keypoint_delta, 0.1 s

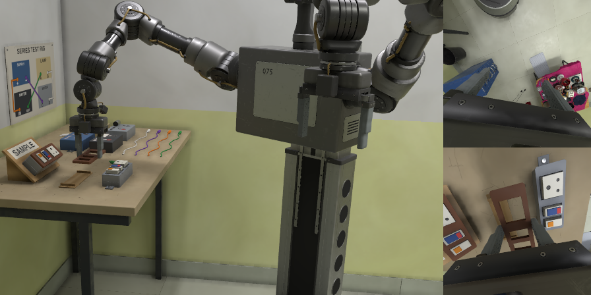R -413 433 1521, -1 100 0, 99 1 -10, 57. L 209 199 872, 0 100 0, 77 0 -64, 110. Base. Camera 523, 1 25 97, 100 -3 0

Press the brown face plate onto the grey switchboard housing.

R554500507510500501491499503 L499500500 B500500500
